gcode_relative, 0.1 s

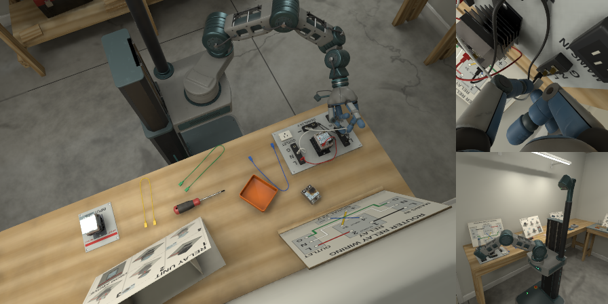R 497 -396 925, -21 -85 -49, 98 -21 -6, 1, tips 0 -10 157, -24 0 99, 0 10 156, -126 0 136. Base. Camera -39 -739 1996, 8 38 -92, 92 -37 -7

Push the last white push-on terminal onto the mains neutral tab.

G91 G1 X-1.3 Y-1.0 Z-2.2 A0.2 B-0.4 C1.5 S0.0
